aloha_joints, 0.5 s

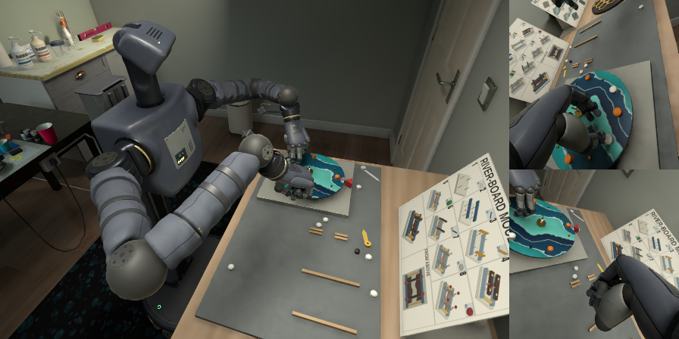R joints 98 45 -81 116 82 -69 34, 505 -82 186, 0 0 -100, 76 65 0, 0, tips 21 44 80, 17 48 124, 6 44 75, -10 40 66, -23 39 60. L joints 48 67 -40 127 86 -70 -5, 438 205 89, 0 0 -100, -55 83 0, 23, tips 15 -28 124, 23 -66 125, 6 -66 125, -10 -40 58, -21 -39 53. Torso joints 641. Base. Camera 609 -623 742, -28 72 -64, 95 32 -5
[0.834, 1.161, -0.704, 2.212, 1.494, -1.221, -0.079, 0.24, 0.015, -0.028, 0.124, 0.023, -0.066, 0.125, 0.006, -0.066, 0.125, -0.010, -0.040, 0.058, -0.021, -0.039, 0.053, 1.719, 0.786, -1.417, 2.017, 1.429, -1.208, 0.589, 0.00, 0.021, 0.044, 0.080, 0.017, 0.048, 0.124, 0.006, 0.044, 0.075, -0.010, 0.040, 0.066, -0.023, 0.039, 0.060, 0.641, 0.000, 0.000, 0.000]

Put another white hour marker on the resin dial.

[1.023, 0.741, -0.870, 2.041, 1.109, -1.395, 0.317, 0.26, 0.015, -0.027, 0.124, 0.023, -0.067, 0.125, 0.006, -0.067, 0.125, -0.010, -0.040, 0.063, -0.021, -0.040, 0.058, 1.718, 0.784, -1.418, 2.015, 1.428, -1.208, 0.589, 0.00, 0.021, 0.044, 0.080, 0.017, 0.047, 0.124, 0.006, 0.044, 0.075, -0.010, 0.040, 0.066, -0.022, 0.039, 0.060, 0.641, 0.000, 0.000, 0.000]
